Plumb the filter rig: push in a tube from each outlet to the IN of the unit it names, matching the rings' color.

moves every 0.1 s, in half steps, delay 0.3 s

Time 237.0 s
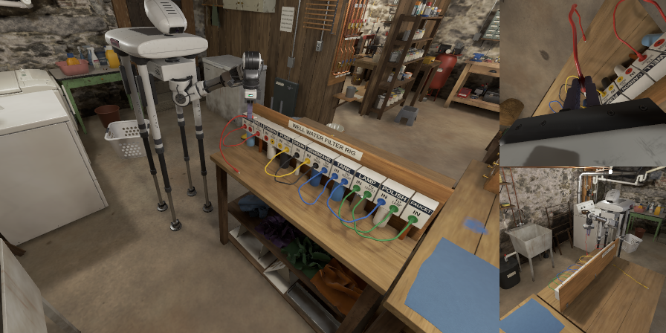C536 R507612497500600500497500600011e493585578

R496612570507432486500
R496608564509432484500
R513592555509450488500
R529572546506470494500
R542554536502486498500
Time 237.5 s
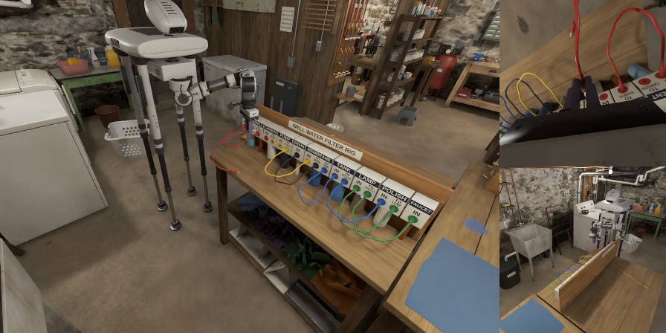C536 R508640516507600504449500586011e496595601

R544544531
R547536527
R541532524
R527520516
hold
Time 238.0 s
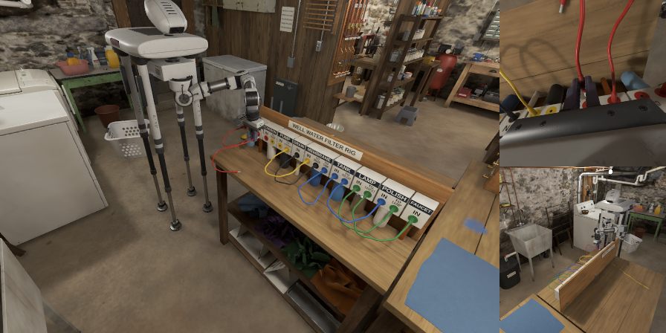C536 R516656526510599509433500575011e496600609

hold
hold
hold
hold
hold
